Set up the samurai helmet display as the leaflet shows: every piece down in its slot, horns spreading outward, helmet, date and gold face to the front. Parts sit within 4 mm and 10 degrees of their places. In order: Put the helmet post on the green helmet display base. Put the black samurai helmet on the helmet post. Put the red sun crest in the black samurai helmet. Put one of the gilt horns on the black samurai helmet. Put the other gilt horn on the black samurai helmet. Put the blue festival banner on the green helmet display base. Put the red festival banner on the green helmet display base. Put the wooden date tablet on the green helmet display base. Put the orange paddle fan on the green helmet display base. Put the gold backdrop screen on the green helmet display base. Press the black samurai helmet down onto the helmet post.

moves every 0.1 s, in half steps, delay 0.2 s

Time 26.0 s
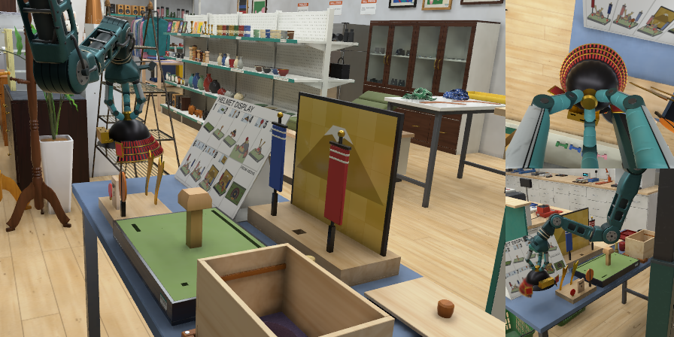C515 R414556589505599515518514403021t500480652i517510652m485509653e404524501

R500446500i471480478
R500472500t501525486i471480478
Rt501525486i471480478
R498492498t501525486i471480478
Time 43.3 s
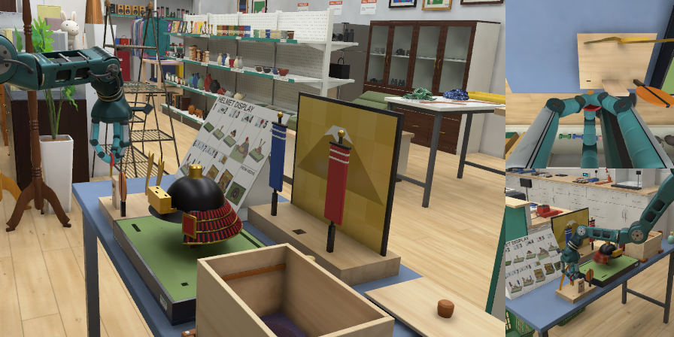C515 R415578547499600500497500400000t500494651i506503651m490506652e378519474

R558444393
R563460387
R565466385500500502500
R564472383
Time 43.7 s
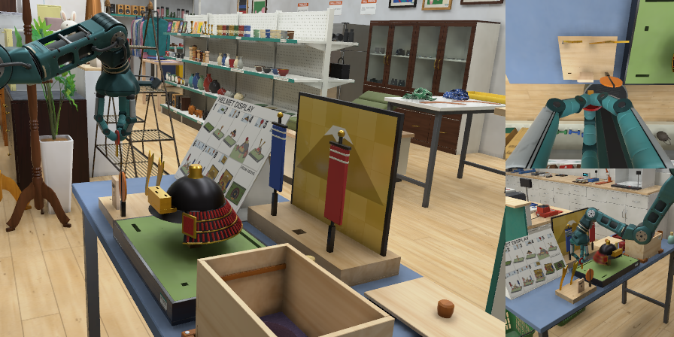C515 R425562530499600500498500400000t500494651i506503651m491505651e380521466

R564474381
R566478381498498502500
R566482381
R568488382
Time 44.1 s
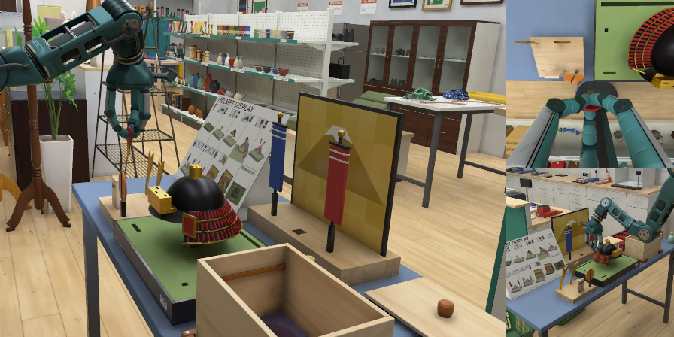C515 R438555506498600501498501400000t500494651i506503651m491505651e385522457

R566494383
R561502391t500520487i475485479m526485480
R551510404t500516490i480488485m521488486
R537514430500500500500t500517489i478488483m522487484
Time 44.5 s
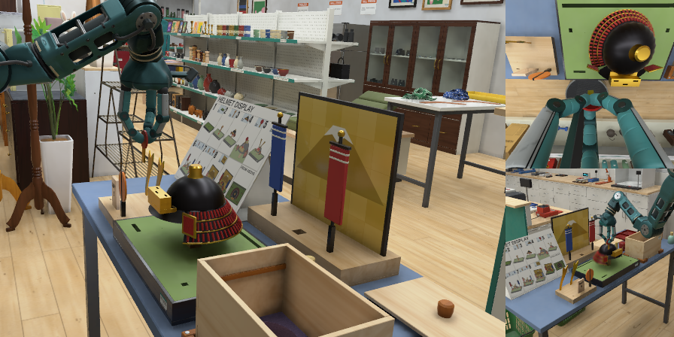C515 R451552481498600500499500400000t500494651i506503651m491505651e393520449

R524516457
R511514481t500516491i480488485m521488486
R503510494
R500506500t500516490
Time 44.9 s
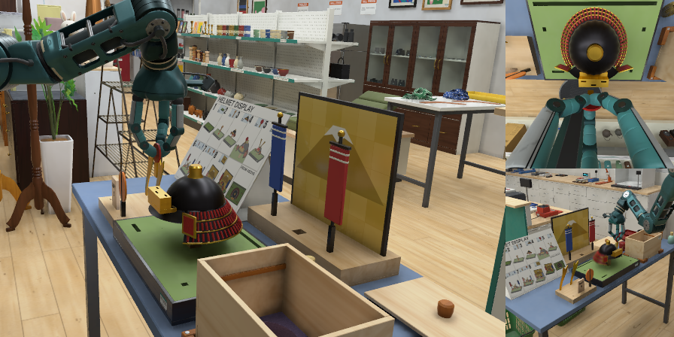C515 R459555466497600501499501400000t500494651i506503651m490506652e398518444

R500504500
R500502500
R500502500
hold
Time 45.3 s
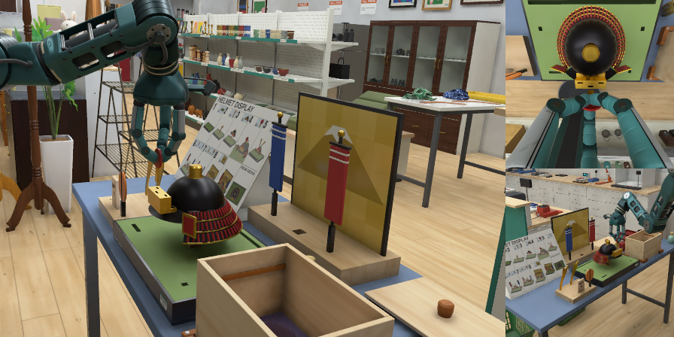C515 R460557465498600500499500400000t500494652i506503651m490506652e398518443

hold
hold
hold
hold
R500508500500498502500
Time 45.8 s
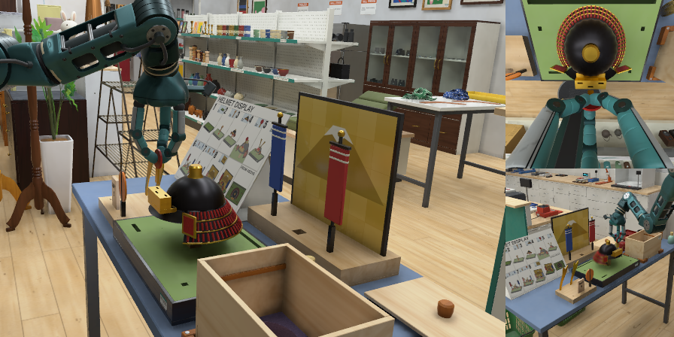C515 R460557465498600500499500400000t500494652i506503651m490506652e398518443

R500518502498498502500
R500520502
R498516502
R500512502
R500510500
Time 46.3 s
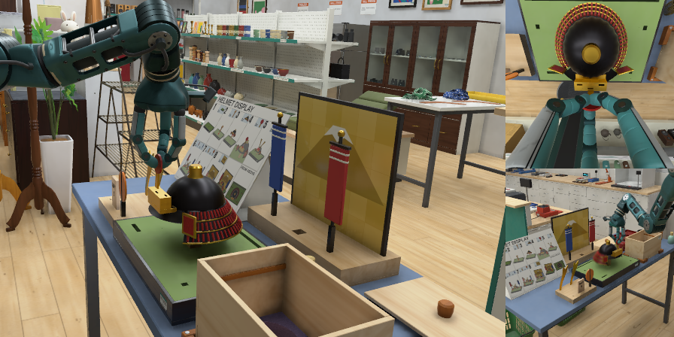C515 R460560465497600499500499400000t500494652i506503651m490506652e398518444

R500508500
R500504500500500502500
hold
hold
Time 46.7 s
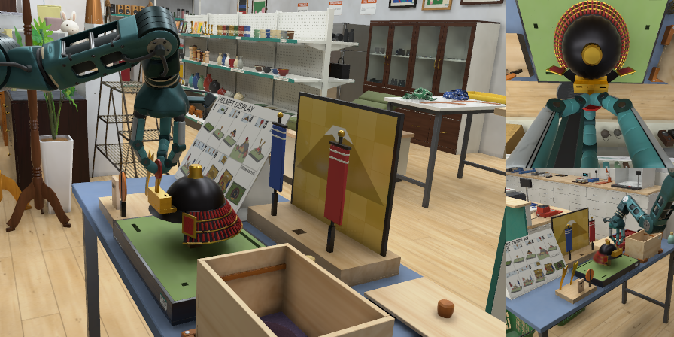C515 R460562465497600499500499400000t500494652i506503651m490506652e397518444

hold
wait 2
R500508500
R500516500
R500520500
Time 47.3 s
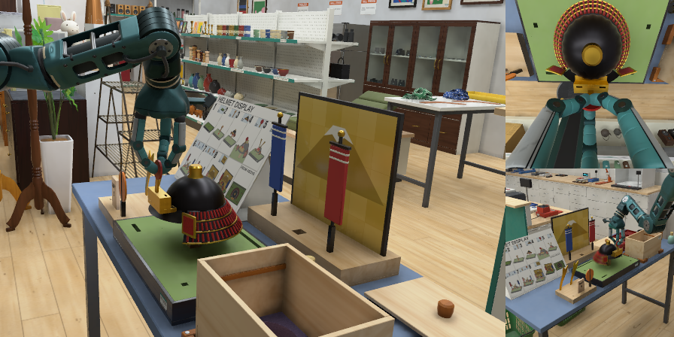C515 R460562465496600499500499400000t500494652i506503651m490506652e398518444

R500516500
R500512500
R500510500m521488485
hold
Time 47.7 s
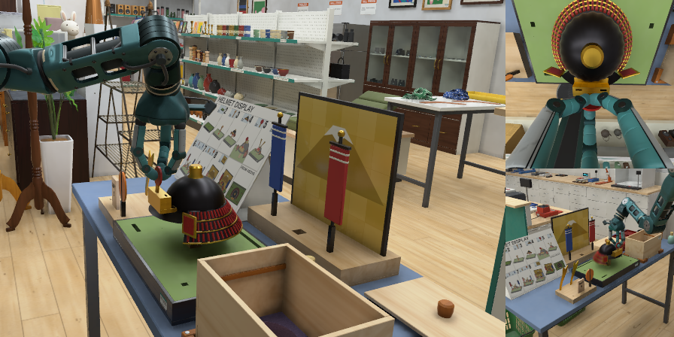C515 R460565466496600499500499400000t500494652i506503651m490506652e397518444

hold
hold
Rt500514491i482490486m519489487
Rt500504496i492496494m510494494
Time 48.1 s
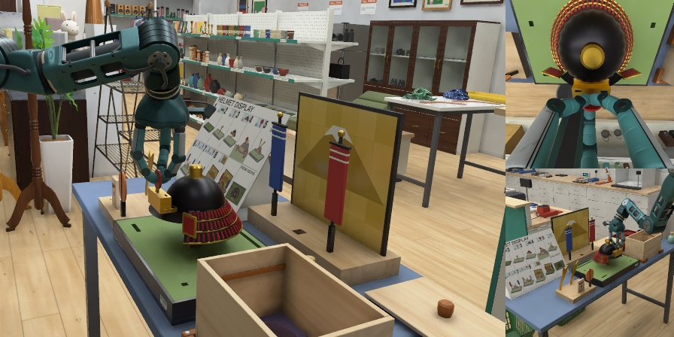C515 R460567465496600499500499400000t500494651i506503651m490506652e397519444

Rt500493500i504502499m499500499
Rt500490501i509505501m495503501
Rt500491502
Rt500494501i507504502m496502501
Ri503502501m498501500
Rt500499500i501500500
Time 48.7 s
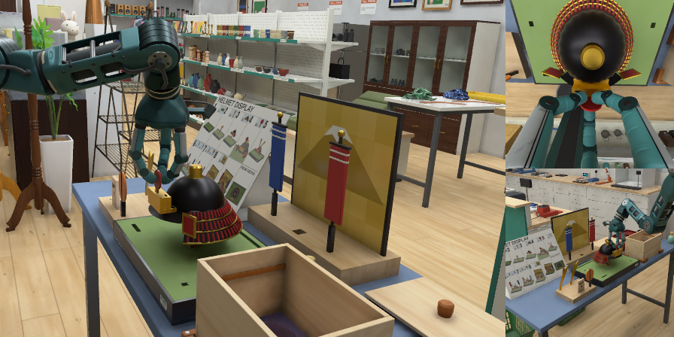C515 R460567466496600499500499400013t500485652i512507652m486508652e397519444

Rm501500500
hold
Rt500501500
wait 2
R500484500t500495500i504502500m496502500
R499464504t500495500
R495446526503500490500
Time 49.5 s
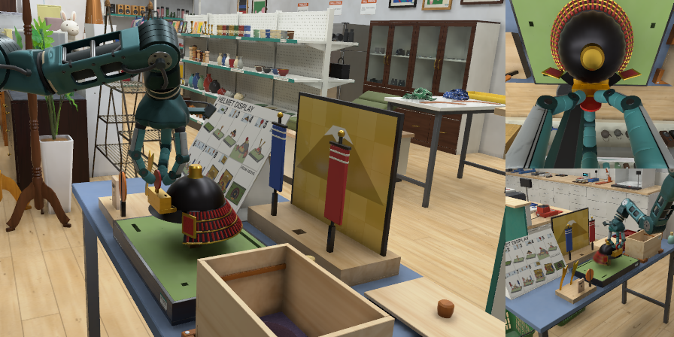C515 R460566465496600499500499400017t500483652i515509652m485508653e397518444

R489444553507500477500
R481458584515500466500
R476478610519500460500
R474496622520500466500
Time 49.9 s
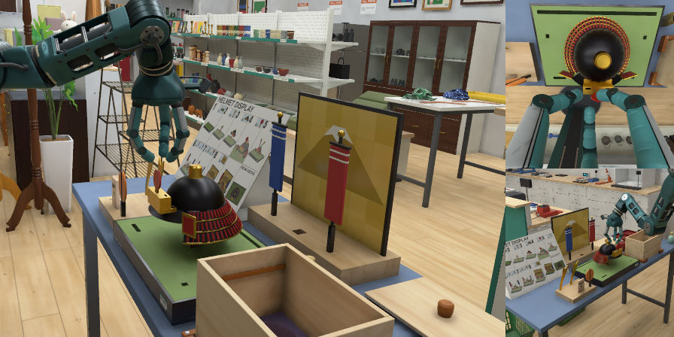C515 R459556473507600503500503400026t500479652i518511652m482510653e394520445

R476508622519500476500
R480516620515500492500
R482522621510500503500
R486528623500500518500
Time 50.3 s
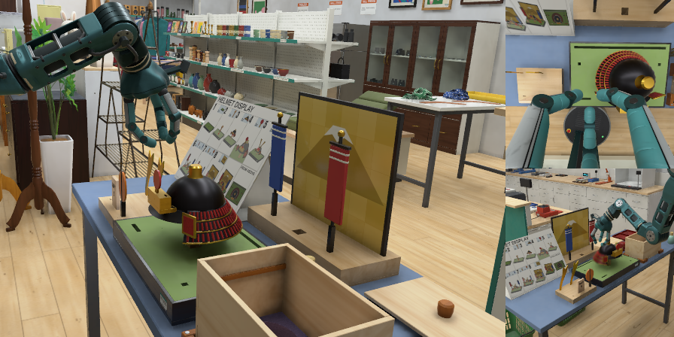C515 R454555498527595515501516401026t500479652i518511652m482511653e381525449

R484536621488500529500
R486540609484500532500
R488542591482500530500
R492538563485500522500
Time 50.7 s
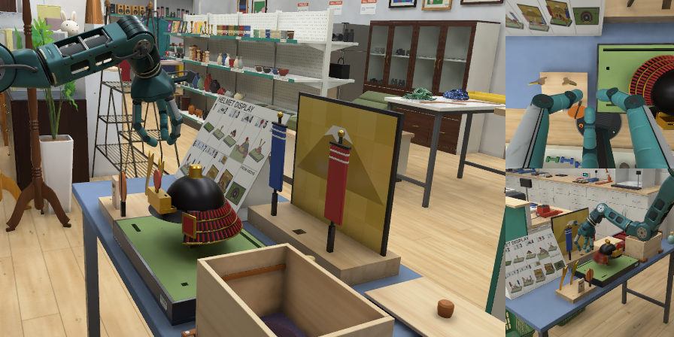C515 R451561522514598512499512401026t500479652i518511652m482511653e387521460

R495526538490500515500
R498514516
hold
hold
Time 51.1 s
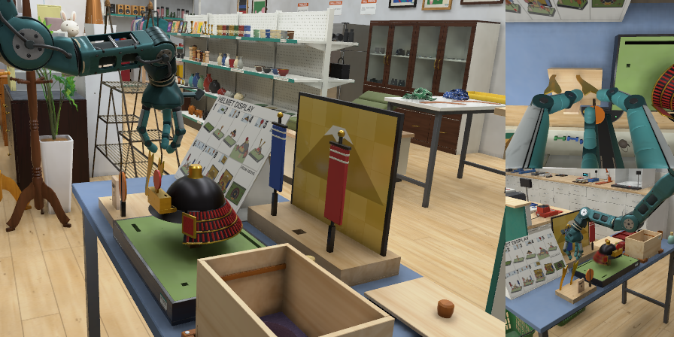C515 R449569534499600502498502400026t500479652i518511652m482511653e397511473

hold
R502516500
R502532502502500502500
R502544502
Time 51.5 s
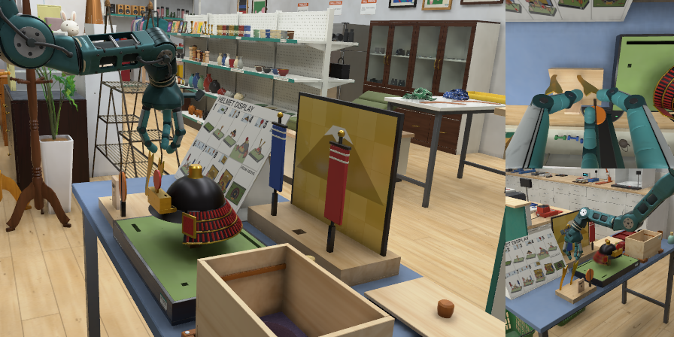C515 R449569534499600503498503400026t500479652i518511652m482511653e397510474

R502548500t500503500i498499500m503498500
R500546500t500505500i496498500m505497500
R500536500
R500518500t500505500i496498500m505497500
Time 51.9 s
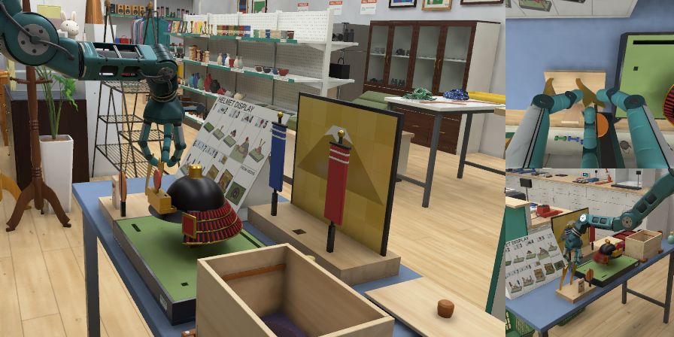C515 R449578535498600503498503400024t500480652i518510652m483510653e399509475

R500506500t500505500i496498500m505497500
Rt500505500i496498500m505497500
Rt500505500i496498500m505497500
Rt500505500i496498500m505497499
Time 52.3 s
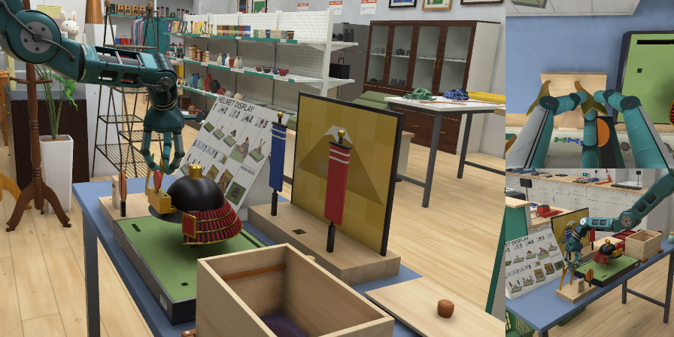C515 R449582535498600503498503400012t500486652i513508652m489507653e400508475

Rt500499500i496498500m501500499
Rt500499500i495497500
Ri495497500
Rt500505498i494497497m507496497
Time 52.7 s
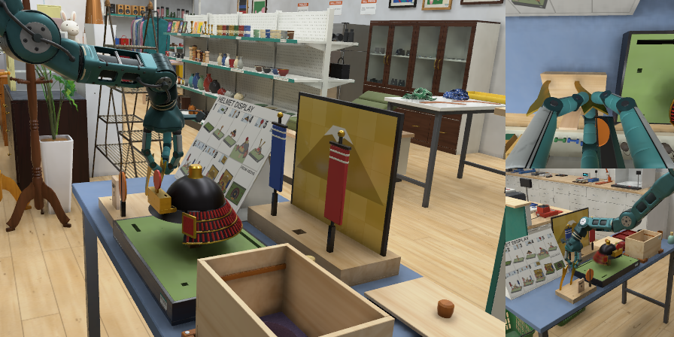C515 R449582535498600503498503400007t500488653i510506653m490506653e400508475

Rt500515492i484491488m519489488
R500496500t500523486i474485478m529483478
R500480500t500523485i472484475m532482474
R500464500t500521486
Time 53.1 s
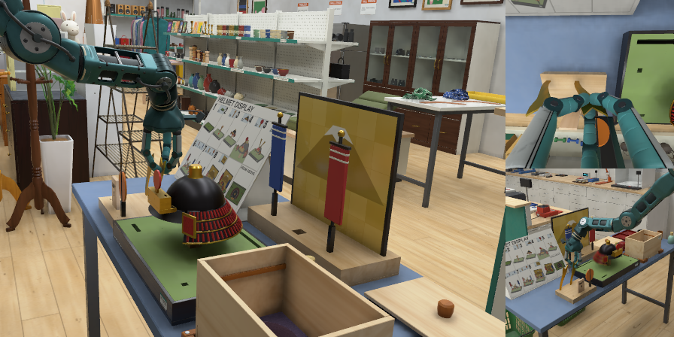C515 R449582535498600503498503400000t500492651i506503652m490505653e400508475

R500458500
R500462500
R500476500
R500490500
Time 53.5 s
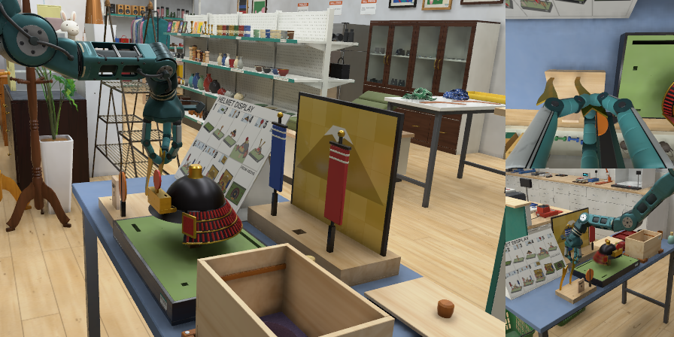C515 R449575535498600504498504400000t500494650i505503651m491505652e398510474

hold
hold
R500482500
R500462500
R500436500
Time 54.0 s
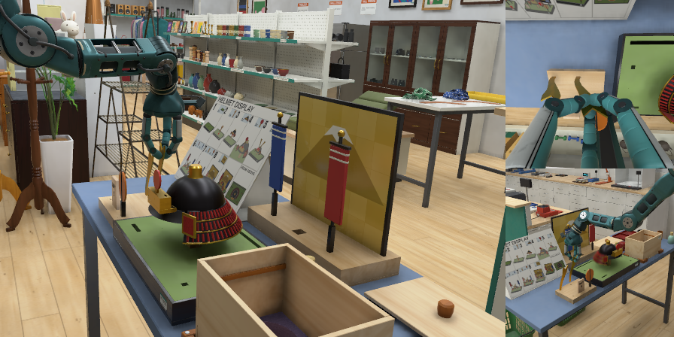C515 R449573535498600503498503400000t500494650i505503651m491505652e398510474

R500418500
R500400500
R500394500
R500390500
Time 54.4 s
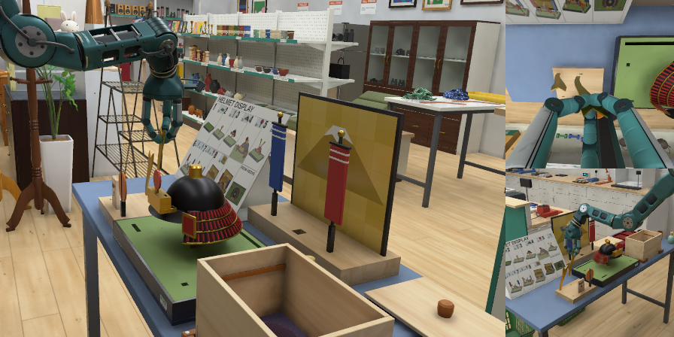C515 R449561535498600504498504400000t500494650i505503651m491505652e398510474

R500392500
R500398500
R500408500
R500430500
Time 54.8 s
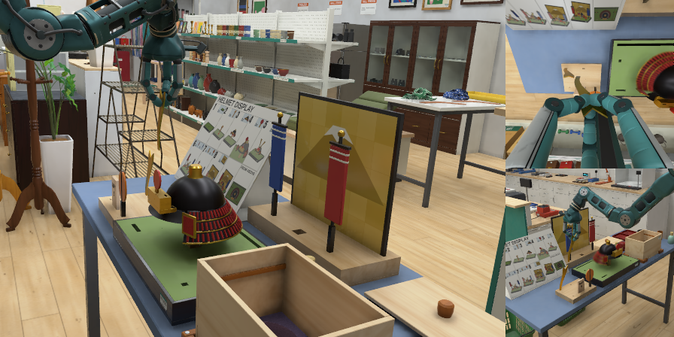C515 R449539535499600504498504400000t500494650i505503651m491505652e401506477

R500452500
R500476500
hold
hold
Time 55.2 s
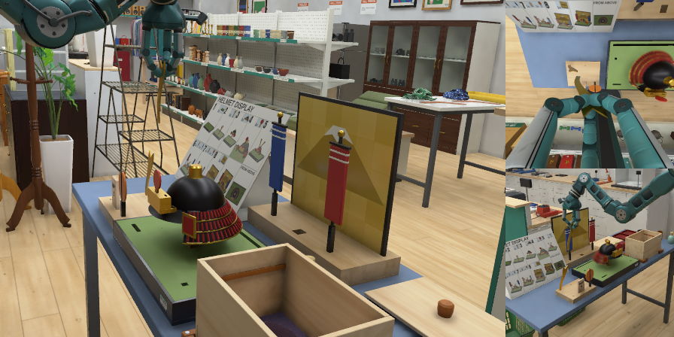C515 R449524535498600504498504400000t500494650i505503651m491505652e405501480

hold
B498500493
B496500480
R500500498 B492500465
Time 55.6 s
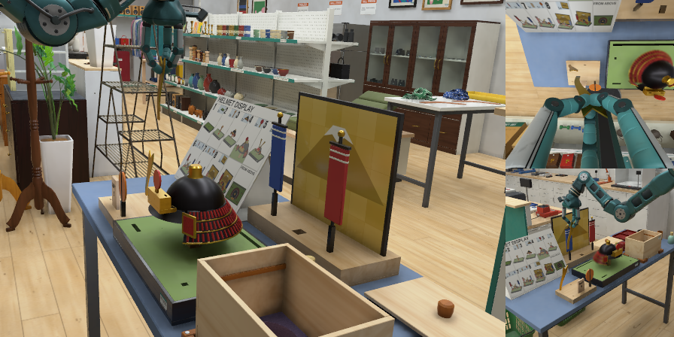C515 R449523535498600503498503400000t500494650i505503651m491505652e406501480

R501498494 B490500453
B487501444
B486501435
B484501429
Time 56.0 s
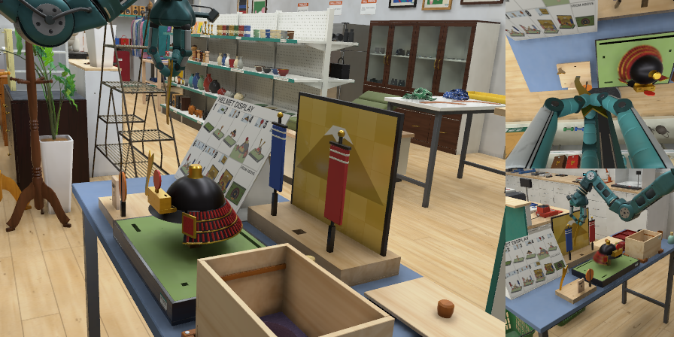C515 R457523520498600503486503401000t500494650i505503651m491505652e407501473

R500500500 B484501426
B484501426
B485501428
B486501433
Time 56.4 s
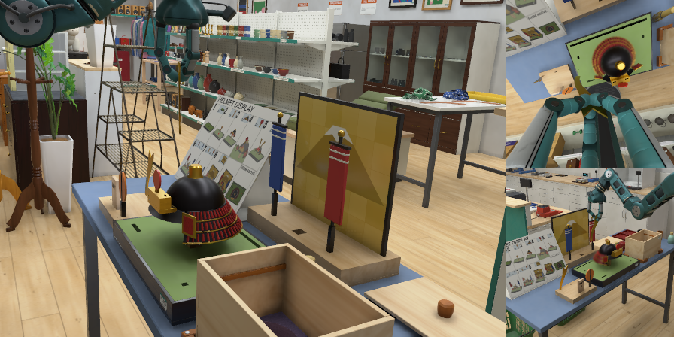C515 R465523491499600504466503406000t500494650i505503651m491505652e407501456

B488501441
B490501452
R499500504 B493500464
B496500477
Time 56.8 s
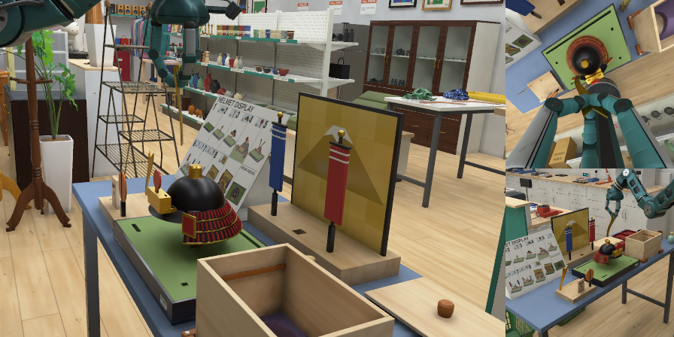C515 R468523465500600504449504414000t500494650i505503651m491505652e404501441

R501500504
R502500502
R502500502
hold
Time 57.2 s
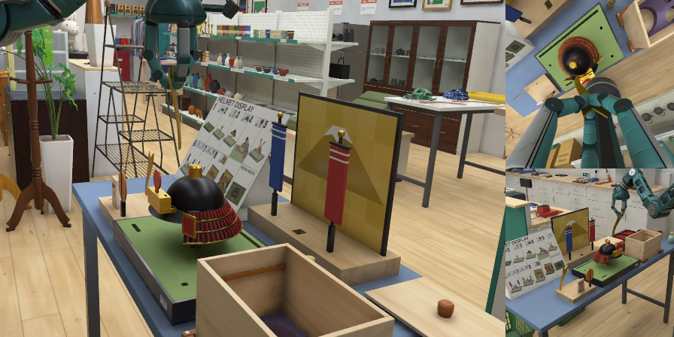C515 R468523459500600504445503417000t500494650i505503651m491505652e402501436

hold
hold
hold
hold
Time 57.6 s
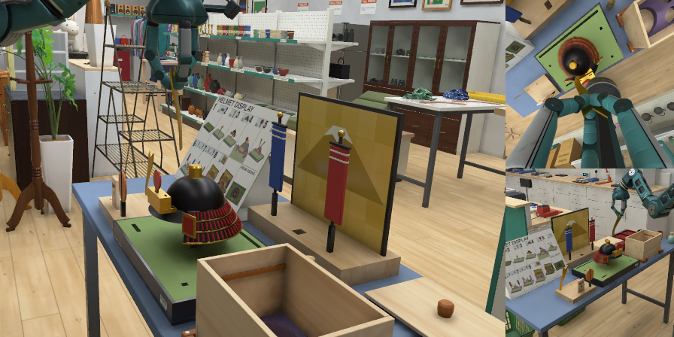C515 R468523458500600504445503417000t500494650i505503651m491505652e402501436

R500502498500490500500
R501508494498478502500
R502520486498462502500
R502534482498450504500
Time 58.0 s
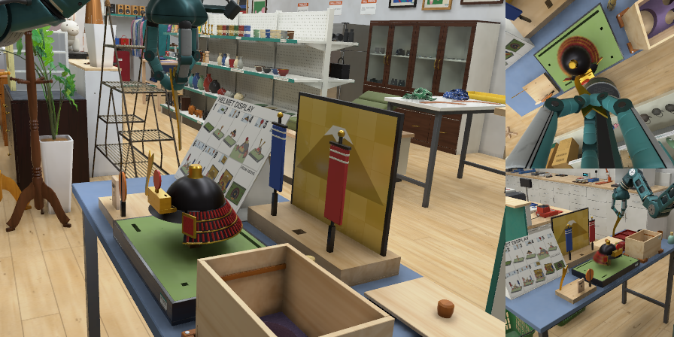C515 R468523458500600504449503414000t500494650i505503651m491505652e402500435

R503550480498446504500
R502558482498446504500
R502550486498458502500
R501536492500474502500
